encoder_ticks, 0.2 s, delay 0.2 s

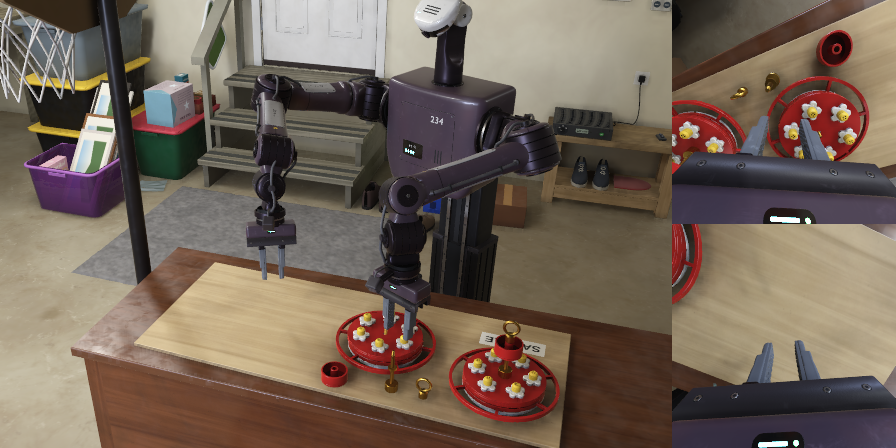R joints 102 24 -106 78 -69 12 96, 595 -82 105, 13 16 -98, 77 -64 0, 28. L joints 113 33 -124 71 -76 24 122, 591 277 126, 0 0 -100, -6 -100 0, 40. Torso joints 828. Base. Camera 1530 945 954, -66 -59 -46, -67 74 1
3208,2319,841,2935,1263,2182,3142,28,3331,2426,643,2861,1179,2326,3438,40,828,0,0,2048

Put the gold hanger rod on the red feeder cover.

3208,2320,842,2937,1263,2182,3143,28,3269,2331,642,2627,1142,2370,3539,40,828,0,0,2048
